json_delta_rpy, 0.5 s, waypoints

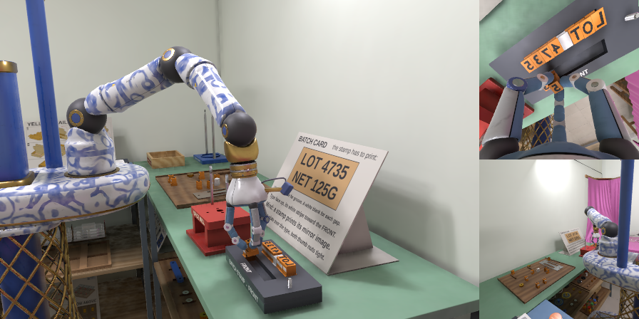R 388 -497 75, 4 -12 -99, -88 -48 2, 15, tips 0 -19 146, 8 5 142, -16 9 146. Base. Camera 99 -1294 422, 31 93 -18, 95 -32 -3

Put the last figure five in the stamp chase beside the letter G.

{"arm": {"position": {"x": -2.0, "y": 1.4, "z": -12.2}, "rotation": {"roll": 0.0, "pitch": 0.7, "yaw": -0.1}, "grip": 0.00, "thumb": {"thumb_x": 0.0, "thumb_y": 8.5, "thumb_z": -3.7}, "index": {"index_x": -0.2, "index_y": -0.3, "index_z": 0.6}, "middle": {"middle_x": 6.2, "middle_y": -10.7, "middle_z": -4.5}}, "base": {"forward": 0.0, "left": -0.2, "turn_left": 0.0}}
